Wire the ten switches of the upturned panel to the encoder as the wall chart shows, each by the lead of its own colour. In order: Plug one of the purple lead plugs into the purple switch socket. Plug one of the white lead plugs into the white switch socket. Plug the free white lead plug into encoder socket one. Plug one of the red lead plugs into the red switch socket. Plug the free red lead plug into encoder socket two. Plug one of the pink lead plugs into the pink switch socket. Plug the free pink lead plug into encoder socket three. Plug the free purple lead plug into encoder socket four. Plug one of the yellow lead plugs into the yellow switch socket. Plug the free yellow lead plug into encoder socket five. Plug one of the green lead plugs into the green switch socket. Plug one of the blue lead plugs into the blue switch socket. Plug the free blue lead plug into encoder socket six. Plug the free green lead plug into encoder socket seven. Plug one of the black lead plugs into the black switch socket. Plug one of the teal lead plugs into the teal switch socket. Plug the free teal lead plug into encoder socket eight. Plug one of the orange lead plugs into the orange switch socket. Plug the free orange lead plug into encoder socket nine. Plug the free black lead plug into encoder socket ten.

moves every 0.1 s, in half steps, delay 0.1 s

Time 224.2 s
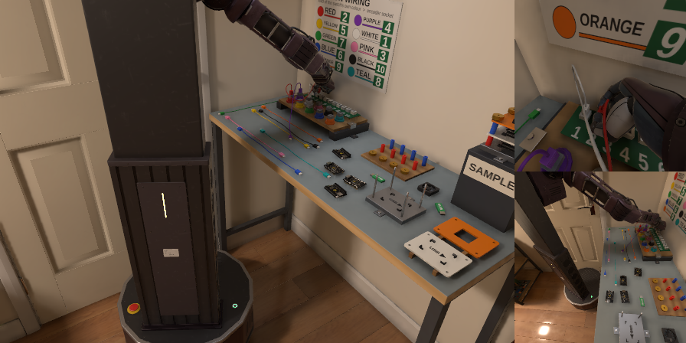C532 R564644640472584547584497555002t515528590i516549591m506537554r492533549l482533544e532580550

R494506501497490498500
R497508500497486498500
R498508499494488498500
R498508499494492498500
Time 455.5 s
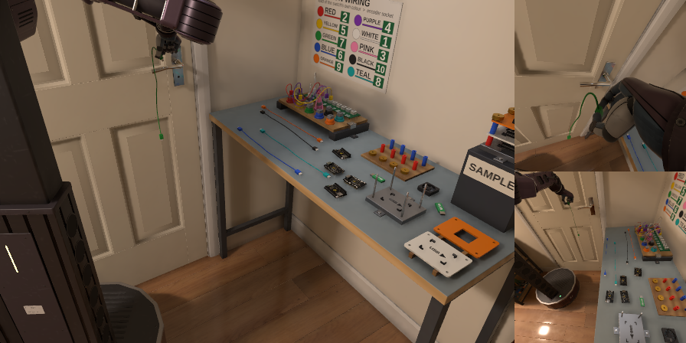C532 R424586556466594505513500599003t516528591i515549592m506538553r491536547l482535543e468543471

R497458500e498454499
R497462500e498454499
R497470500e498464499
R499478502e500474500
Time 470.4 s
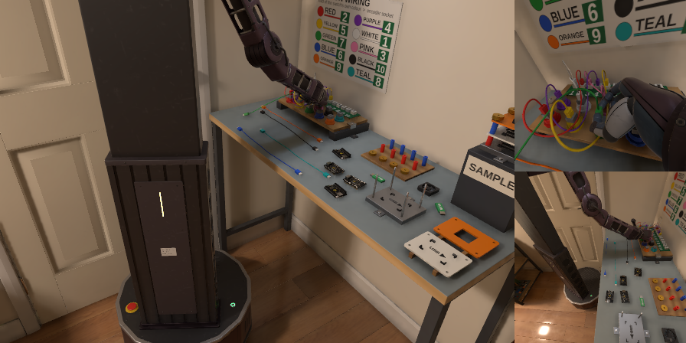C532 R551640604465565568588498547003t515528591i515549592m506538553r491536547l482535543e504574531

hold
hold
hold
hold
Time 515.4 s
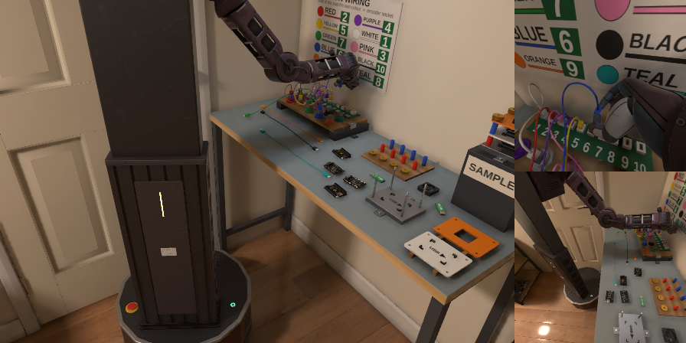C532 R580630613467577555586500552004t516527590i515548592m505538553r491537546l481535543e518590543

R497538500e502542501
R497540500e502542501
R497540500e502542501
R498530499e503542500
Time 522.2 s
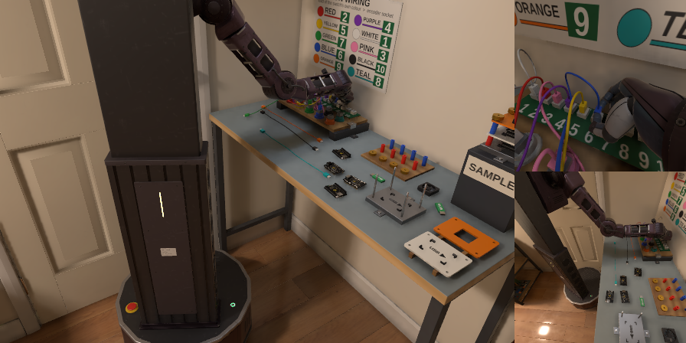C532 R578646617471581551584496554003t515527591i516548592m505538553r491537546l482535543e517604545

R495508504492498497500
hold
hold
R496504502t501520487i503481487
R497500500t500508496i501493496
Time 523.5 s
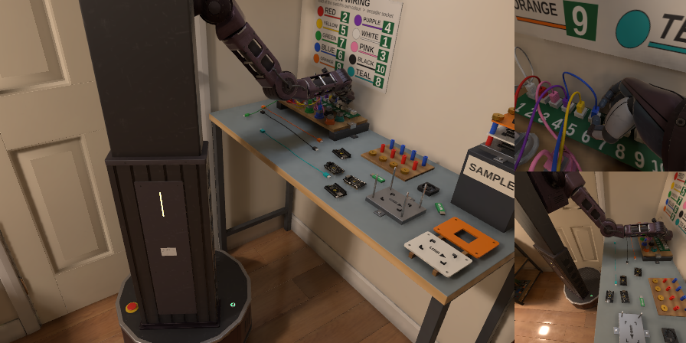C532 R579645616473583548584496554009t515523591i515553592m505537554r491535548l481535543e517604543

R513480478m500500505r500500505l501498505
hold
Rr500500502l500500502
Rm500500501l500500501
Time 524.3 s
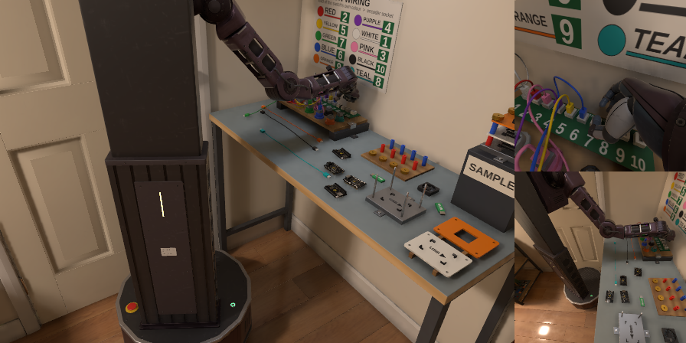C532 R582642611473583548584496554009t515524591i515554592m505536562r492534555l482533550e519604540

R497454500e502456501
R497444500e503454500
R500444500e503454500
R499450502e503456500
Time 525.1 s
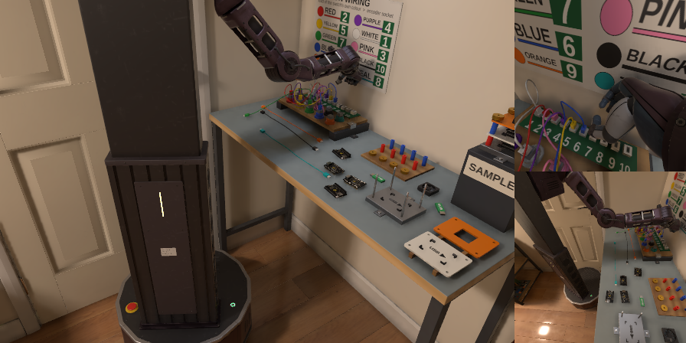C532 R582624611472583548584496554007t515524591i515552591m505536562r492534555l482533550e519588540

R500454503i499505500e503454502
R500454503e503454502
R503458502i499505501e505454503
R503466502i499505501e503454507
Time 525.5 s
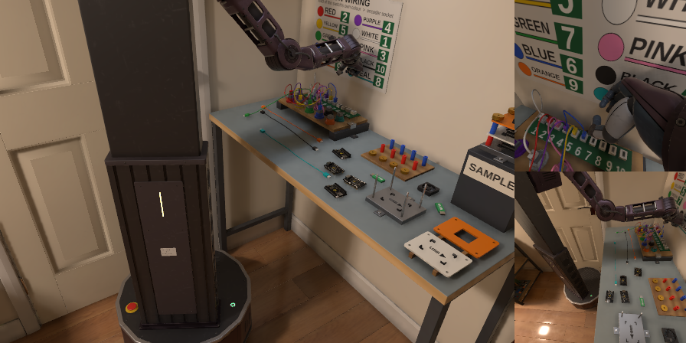C532 R581615611472583548584496554008t515524591i515553591m505536562r492534555l482533550e519580540

Ri499506501e503470507
Ri499506501
hold
hold
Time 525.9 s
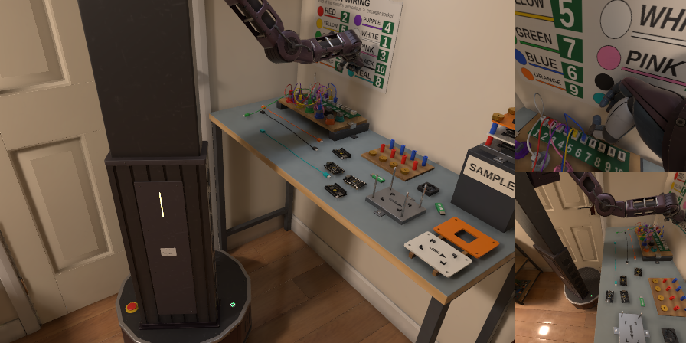C532 R581612611473583548584496554009t515524591i515554591m505536562r492534555l482533550e518574541

Ri499505501
hold
R500486503t500498500i499507501
R492468501i499507500
R473452496500498497500i499507500
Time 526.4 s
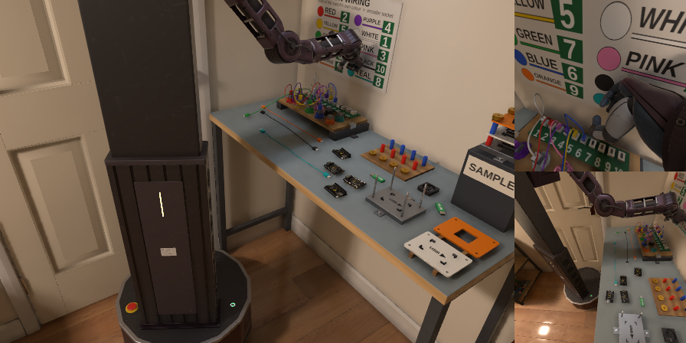C532 R581611611473583548584496554010t515523591i514556592m505536562r492534555l482533550e518574540

R444448490496492495500
R409456483493484490500i500499500
R385466480490478486500i501496500
R371482482488474482500i501495500
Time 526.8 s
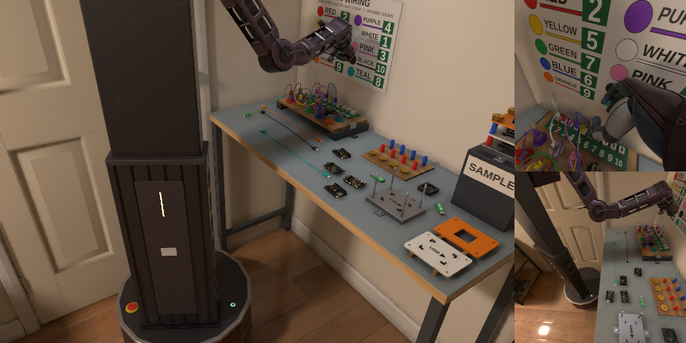C532 R569602608475586544580493560014t515522591i514561592m505536562r492534555l482533550e513579533

R364502487483472478500
R366522496479470478500
R369544505476472475500
R376562515474472474500
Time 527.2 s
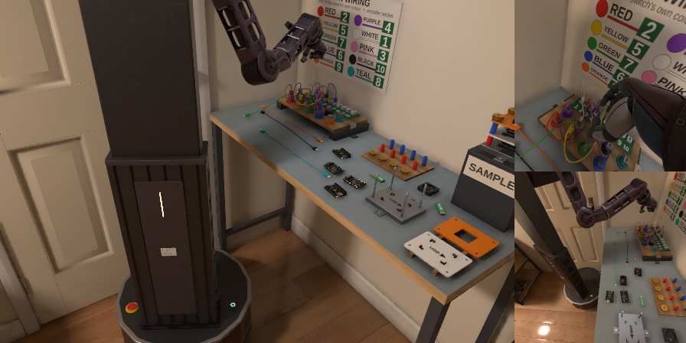C532 R543604606482594529566490574012t515522591i515557592m505536562r492534555l482533550e502584523

R386574522475470477500
R392582524477468481500e474508499
R395586524482466485500e483504500
R399588522486466488500e485504504
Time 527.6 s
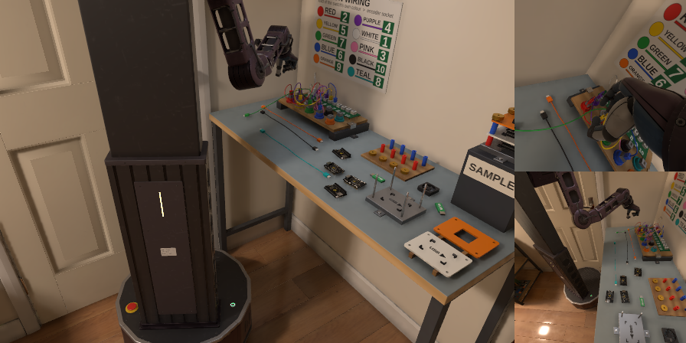C532 R521619609493599510548495587012t515522591i515557592m505536562r492534555l482533550e492587521

R401590523489466492500e497502508
R406588519492468494500e496502512
R418586515495470494500
R433580511498476496500e489504519
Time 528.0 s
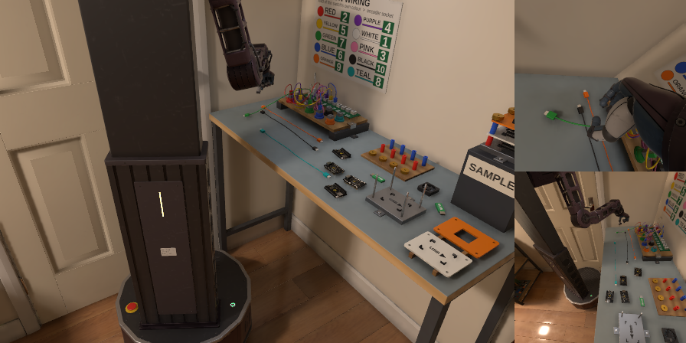C532 R502637613499600501527499596012t515522591i515557592m505536562r492534555l482533550e491588523

R451576507498484499500e501502520
R468566504498492499500e501502520
R483554503
R490536503
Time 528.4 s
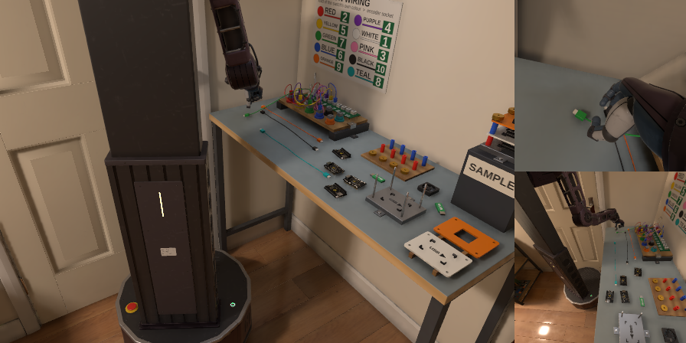C532 R493652614501600500517500599012t515522591i515557592m505536562r492534555l482533550e489589527

R494518501
hold
hold
hold
hold
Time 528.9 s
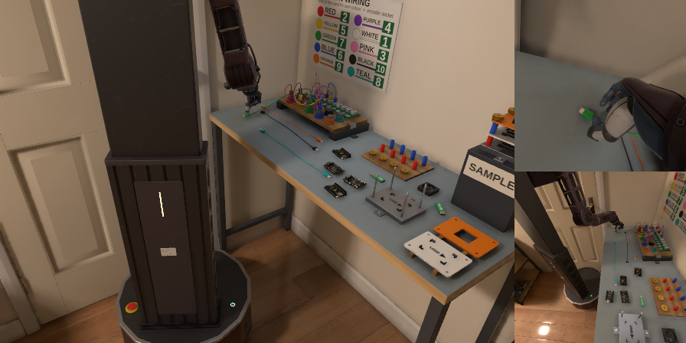C532 R493656615500600500517500599012t515522591i515557592m505536562r492534555l482533550e488589529

hold
R500500500
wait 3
R494514501502500501500
R491528499
R491530499
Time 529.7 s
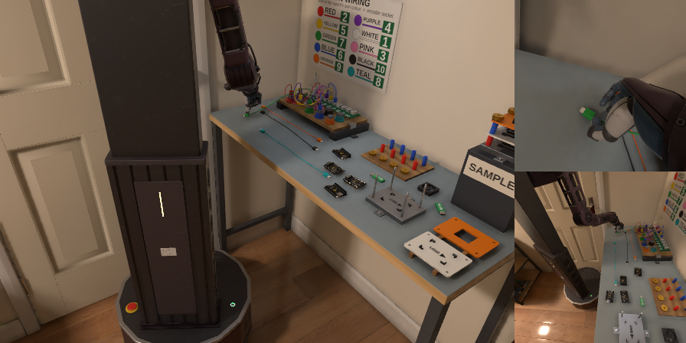C532 R492658614500600500517500599012t515522591i515557592m505536562r492534555l482533550e488589529

R496522499e507498510
R498516499e514498508
R500510500e514498505
hold
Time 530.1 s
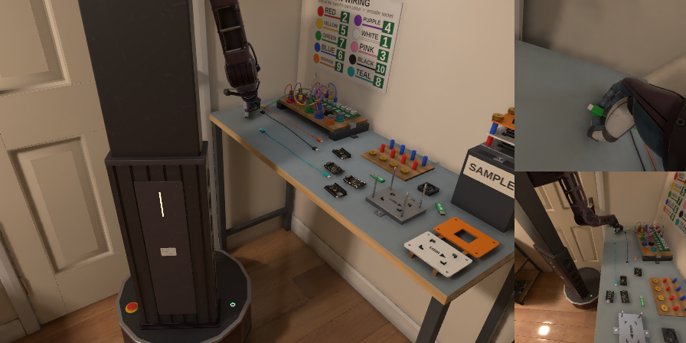C532 R492662614500600500517500599012t515522591i515557592m505536562r492534555l482533550e488589531

hold
hold
Rt500503500i500495500
hold
Rt500503500i501494500
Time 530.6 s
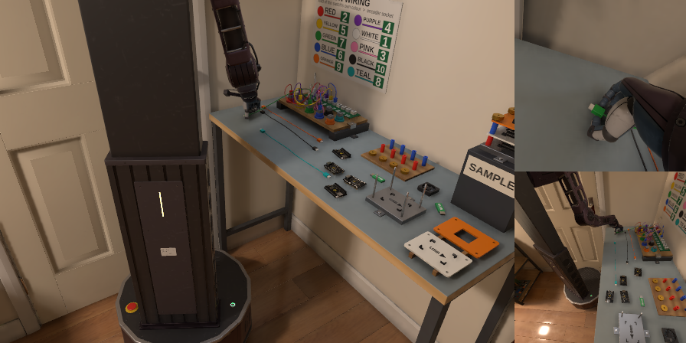C532 R492662614500600500517500599010t515523591i515554592m505536562r492534555l482533550e489589531

Rt500503500i501494500
Ri501494500
Rt500503500i501494500
R498500499t500502498i500496497
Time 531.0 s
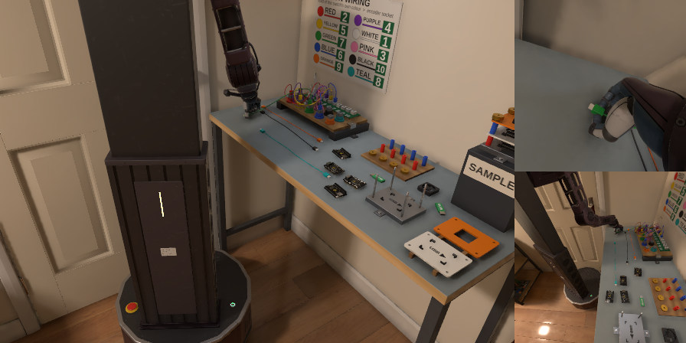C532 R492662614500600501517499599004t515526591i515548593m505536562r492534555l482533550e489589531

Rt501509494i502491493m500500498r500500498l500501498
Rt502516491i503486489m500500497l501500498
Rt502517491i503485490r500500497
Rt502517492i502484490m500500497l501500498
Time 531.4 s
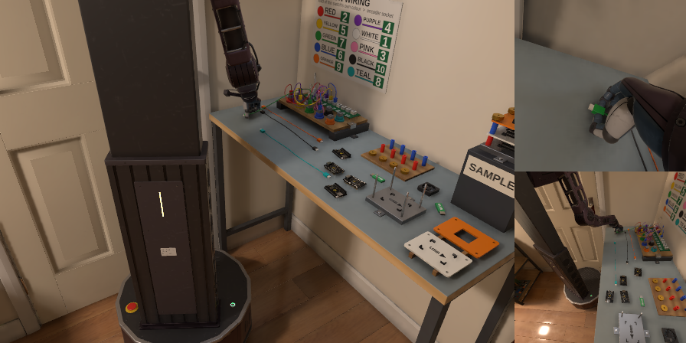C532 R492662614500600500517500599002t515527589i516547591m505536560r492534554l482533548e489589531

Rm500500497r500500498
Rr500500498l500500498
Rt503517491m500500497r500500498l500500498
hold
R498498499500498500500m500500497r500500498l500500498
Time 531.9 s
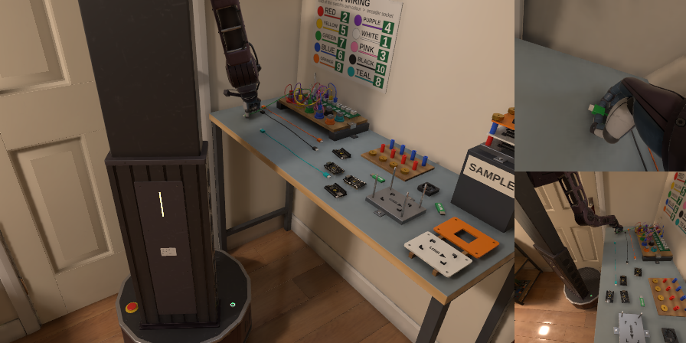C532 R492662614500600500517500599001t514527590i516546591m505536557r492534551l482533546e489589531

R499486492503492500500
R499474480507484500500
R502466460513474499500m500501499r500501498l500501499
R503462441517466497500
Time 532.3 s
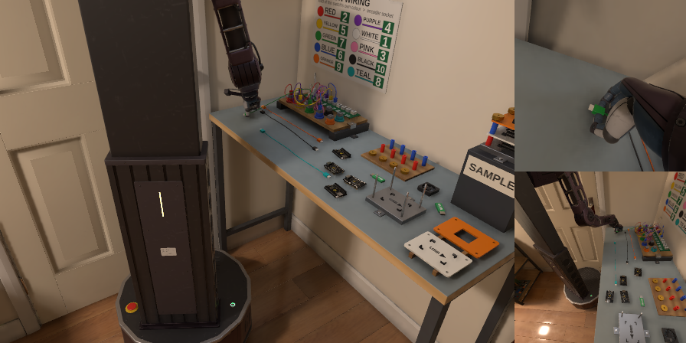C532 R492660613500600503512497599001t514528590i516546591m505536554r492534549l482533544e492588528

R507460417517458497500
R510458399517452497500
R519464391514448498500
R527470389511446498500m500500499r499501499l500501500
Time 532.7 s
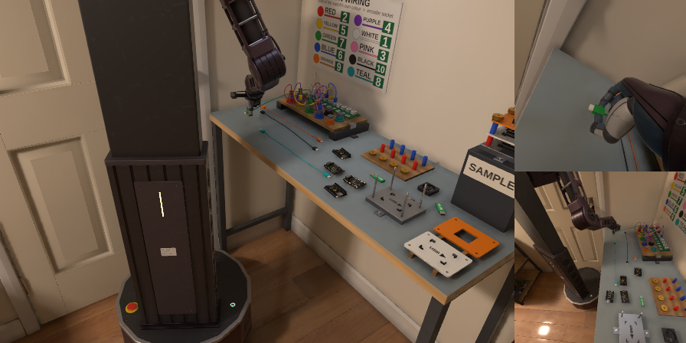C532 R494652598500599514484486598002t514528590i516547591m505537553r492535548l482534543e509578513

R537480396506444499500
R544488404501442498500
R551498414496442499500
R554502423494444498500
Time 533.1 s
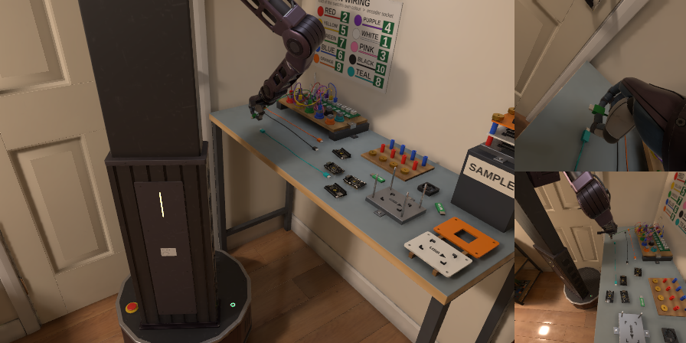C532 R500647577495598519448482584002t514528589i516547591m505537552r491536547l482535543e532557512

R560506432492444497500
R562510441493444495500
R564514447493444493500
R564518455493444493500
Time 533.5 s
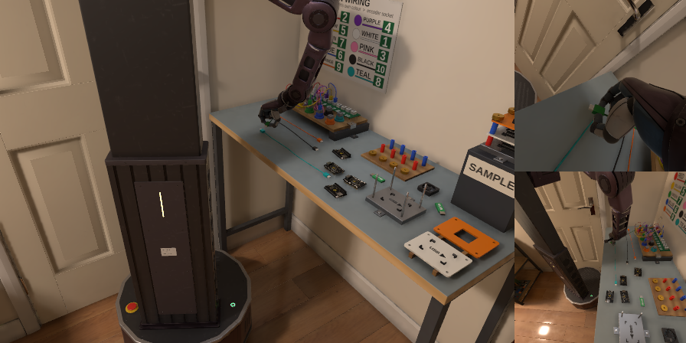C532 R512648562491599512420486558002t514528589i516547591m505537552r491536547l482535543e541546525

R565522460491444491500
R565524463493446490500
R562526468494448491500
R557528474494450491500
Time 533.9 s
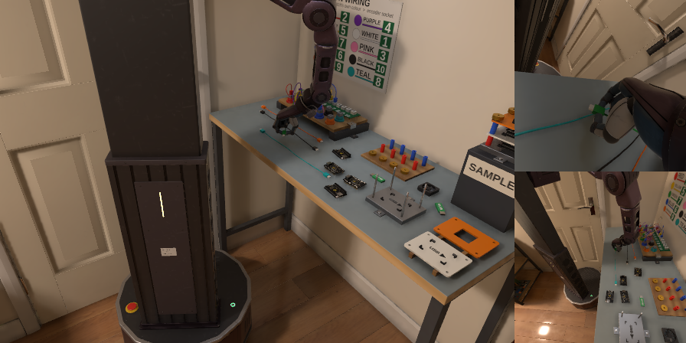C532 R525653553494600505403493524002t514528589i516547591m505537552r491536547l482535543e541548532

R548528480494454491500
R539526486496462492500t504517491r500501500
R526526491497474493500
R518526495498484496500
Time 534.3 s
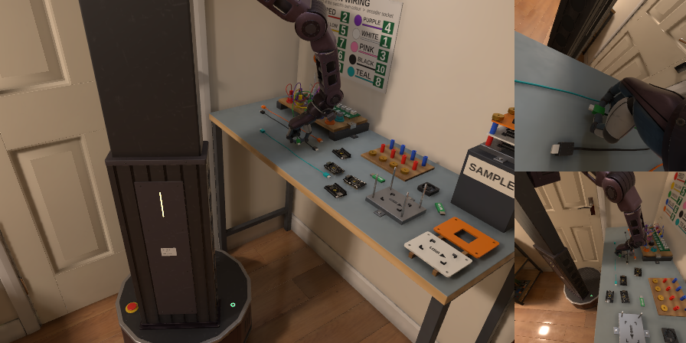C532 R536658548498600501400498493002t514528589i516547591m505537552r491536547l482535543e536556537

R508516499500492497500
hold
hold
R497500500
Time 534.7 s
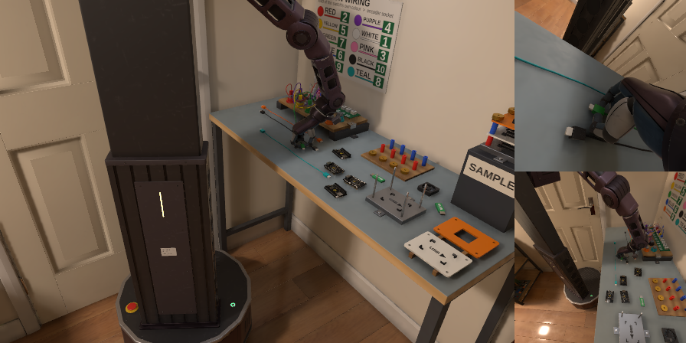C532 R539662548499600500401499485002t515528590i516547591m505537552r491536547l482535543e532561539

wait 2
Rt502509496i502491495
Rt499500500i500499500
Rt500498500i499502500
Rt500495501i495504500
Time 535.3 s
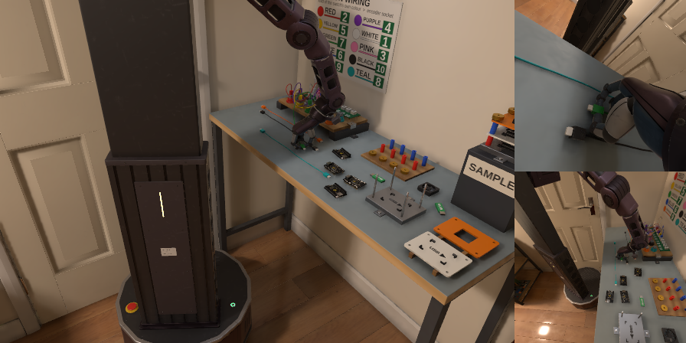C532 R539662548500600500401500485002t514527590i521547592m505537552r491536547l482535543e532562539

Rt500493501i498508499m500499502r500500501l500500501
Rt500493501i498509498m500500505r500500503l500499503
Rt500499500i498506499m500500506r500499504
Rt500502500m500501506r500498506l501498504
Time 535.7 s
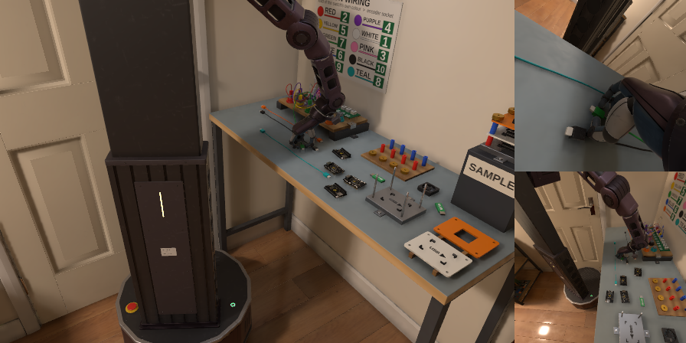C532 R539662548500600500401500485013t514520591i516555592m505537554r491536548l482535544e532562539

R497494500m500500505l500500503
R496488502i500499501
R496482502500502500500m500499502r500500502l500500501
R496476499l501499502
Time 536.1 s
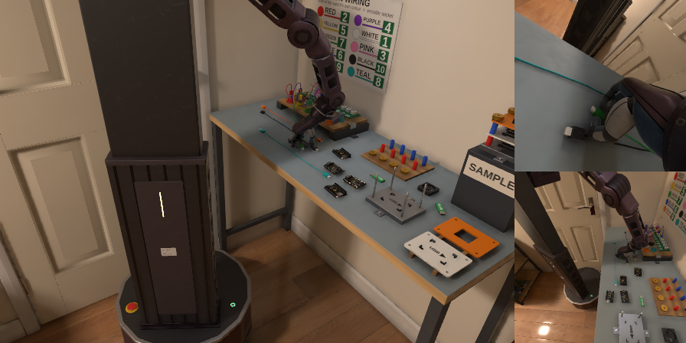C532 R539661548500600500401500485012t514522591i514557591m505537561r491534554l482534548e533560539

R498474499m500500501
R497474500
R497480500
hold
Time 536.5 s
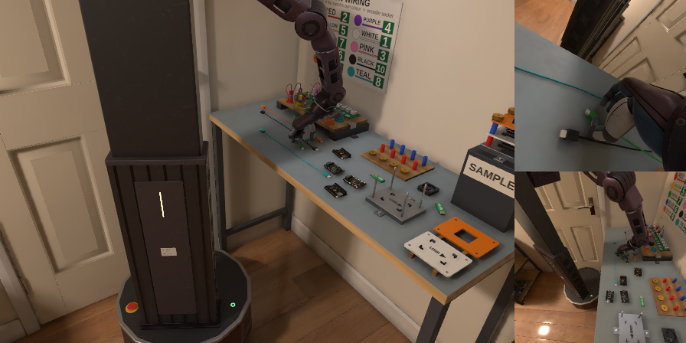C532 R539656548500600500401500486011t514522591i514556592m505537562r491534555l482533550e537554538

R497496500
hold
hold
hold
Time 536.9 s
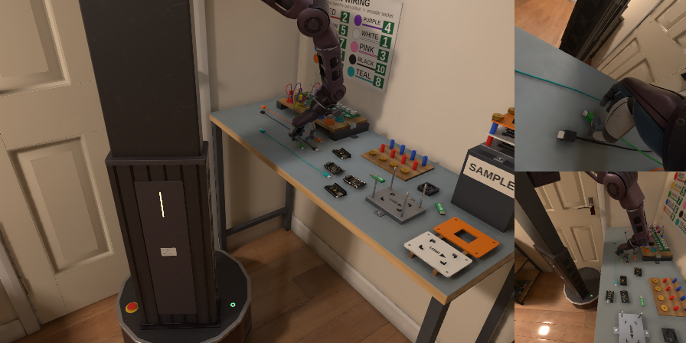C532 R538655548500600500401500486011t514522591i514556592m505537562r491534555l482533550e538552537

hold
hold
hold
hold
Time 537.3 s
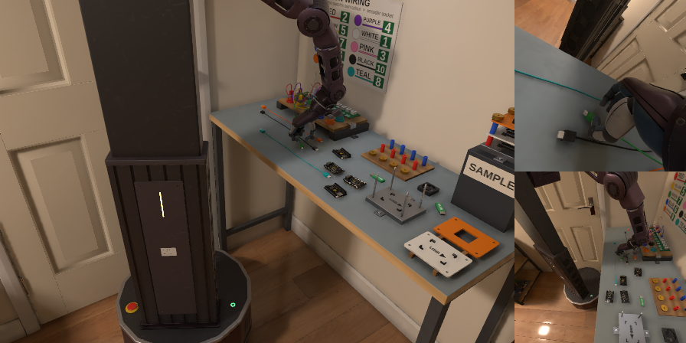C532 R538655548500600500401500486011t514522591i514556592m505537562r491534555l482533550e538552537

hold
hold
hold
hold
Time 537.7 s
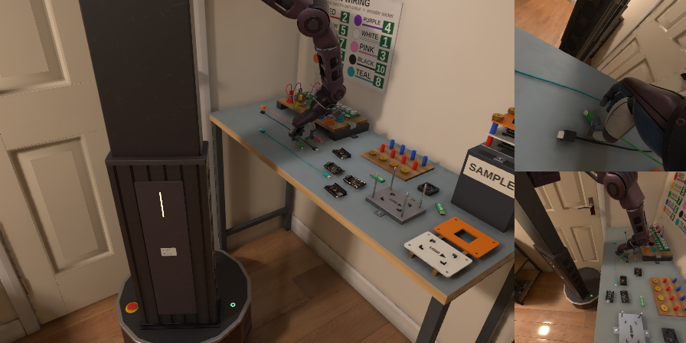C532 R538655548500600500401500486011t514522591i514556592m505537562r491534555l482533550e538552537

hold
hold
hold
hold
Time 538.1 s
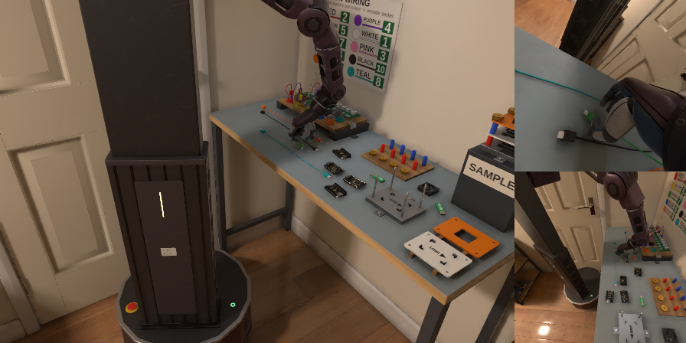C532 R538655548500600500401500486011t514522591i514556592m505537562r491534555l482533550e538552537

hold
hold
hold
hold
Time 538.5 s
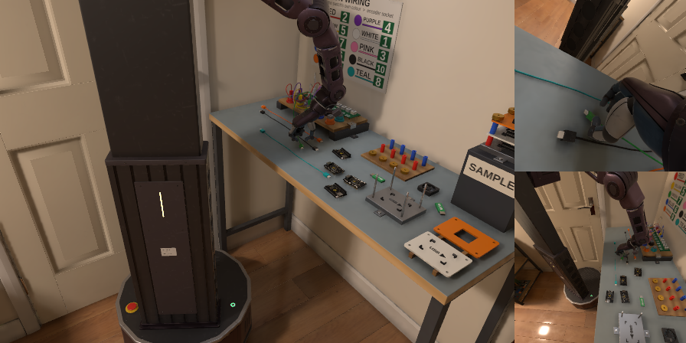C532 R538655548500600500401500486011t514522591i514556592m505537562r491534555l482533550e538552537

hold
hold
hold
hold
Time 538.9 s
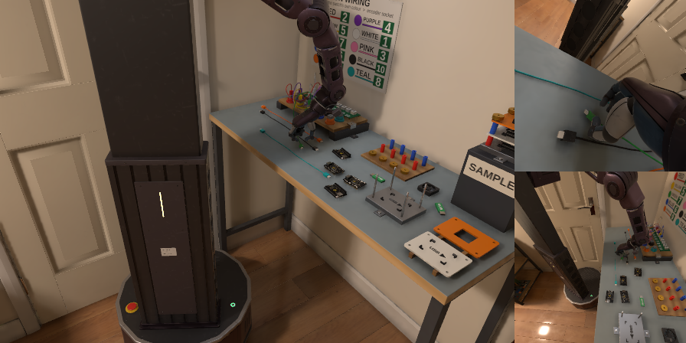C532 R538655548500600500401500486011t514522591i514556592m505537562r491534555l482533550e538552537

hold
hold
hold
hold
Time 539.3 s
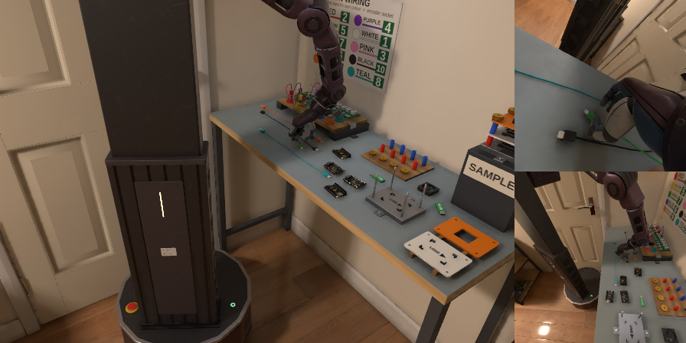C532 R538655548500600500401500486011t514522591i514556592m505537562r491534555l482533550e538552537

hold
hold
hold
hold
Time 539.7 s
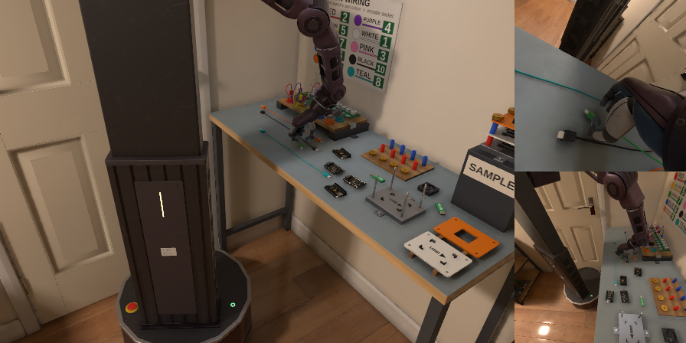C532 R538655548500600500401500486011t514522591i514556592m505537562r491534555l482533550e538552537

hold
hold
hold
hold
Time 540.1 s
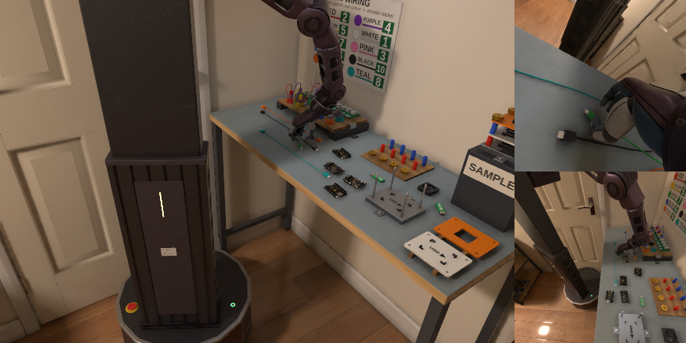C532 R538655548500600500401500486011t514522591i514556592m505537562r491534555l482533550e538552537

hold
hold
hold
hold
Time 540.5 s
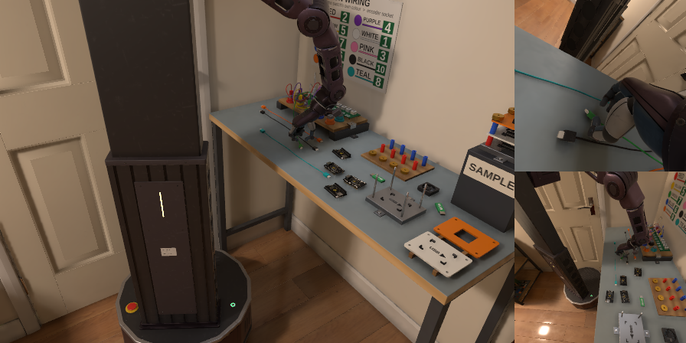C532 R538655548500600500401500486011t514522591i514556592m505537562r491534555l482533550e538552537

hold
hold
hold
hold
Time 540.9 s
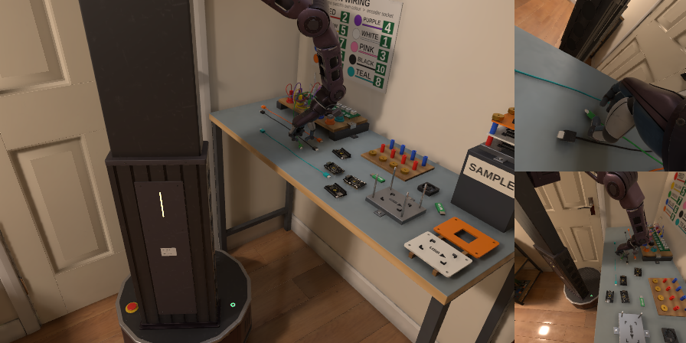C532 R538655548500600500401500486011t514522591i514556592m505537562r491534555l482533550e538552537

hold
hold
hold
hold
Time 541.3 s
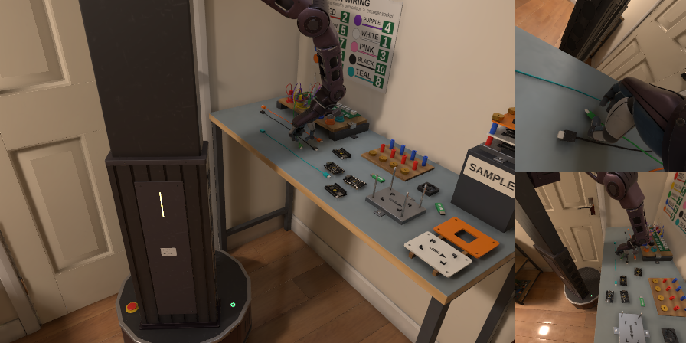C532 R538655548500600500401500486011t514522591i514556592m505537562r491534555l482533550e538552537

hold
hold
hold
hold
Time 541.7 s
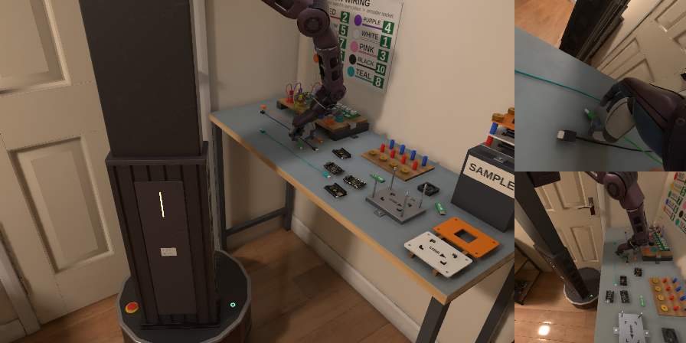C532 R538655548500600500401500486011t514522591i514556592m505537562r491534555l482533550e538552537

hold
hold
R497494500499510494500
R498488499501522488500
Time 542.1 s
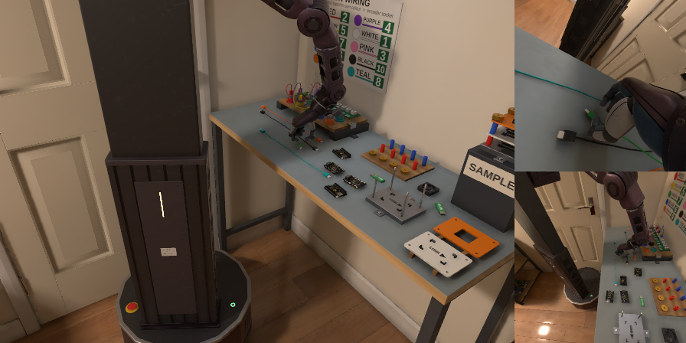C532 R538655548500600500401500486011t514522591i514556592m505537562r491534555l482533550e538552537

R501486498504536483500
R502490497507546480500
R502494497506550477500
R505496496507552476500
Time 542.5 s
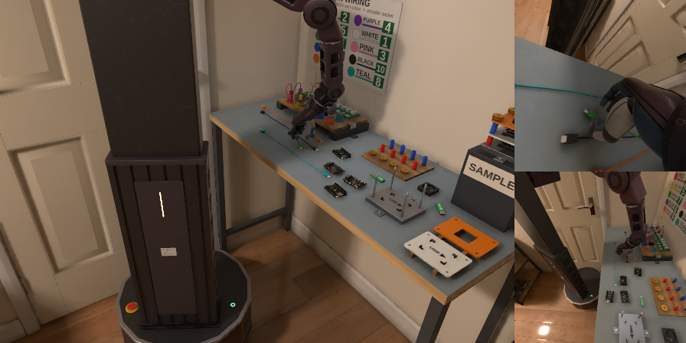C532 R539653548510600501401510508011t514522591i514556592m505537562r491534555l482533550e542545534

R505498496507552476500
R507498497507552476500
R507500497509552477500
R507500497509550477500
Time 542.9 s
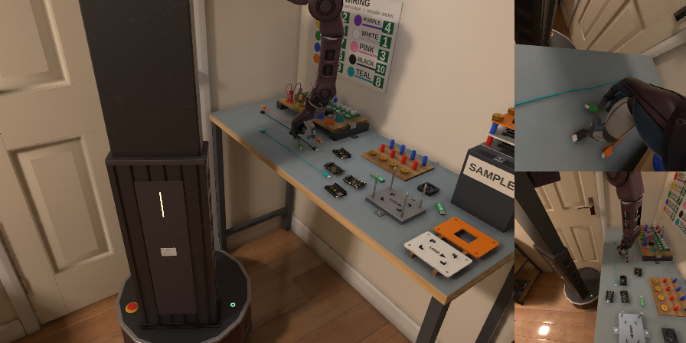C532 R541653547527596499413524544011t514522591i514556592m505537562r491534555l482533550e544540528

R508500496510550475500
R510500497513552475500
R517496497517550476500
R520494499519550477500
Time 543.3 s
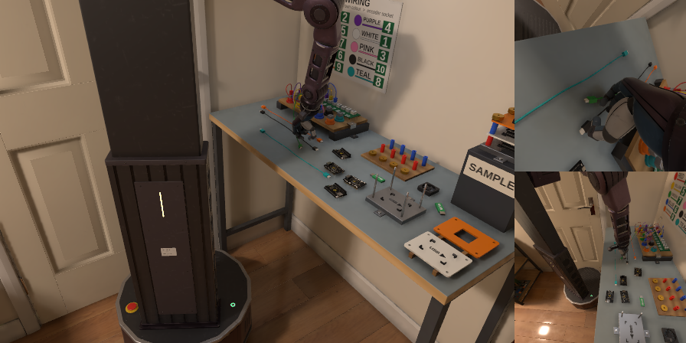C532 R543653546540591493439532572011t514522591i514556592m505537562r491534555l482533550e540543511

R525492503523548477500
R526490508525548478500
R524488512523550482500
R518488513520552485500
